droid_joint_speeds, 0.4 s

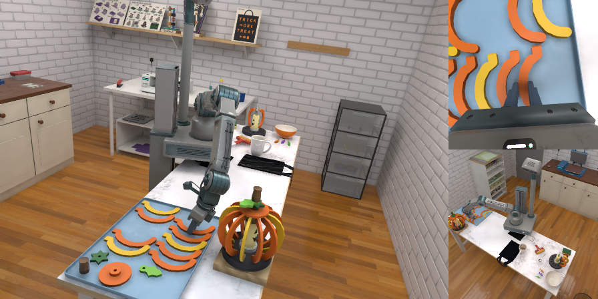R joints 76 66 -13 68 -7 56 -58, 73 -611 20, -32 11 -94, 32 95 0, 19. Torso joints 566. Base. Camera 133 -1581 738, 2 92 -38, 99 2 11

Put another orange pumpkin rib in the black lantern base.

[-0.08, -0.27, -0.02, 0.31, -0.02, -0.03, 0.01, 1.00, 0.000, 0.000, 0.000, 0.000]
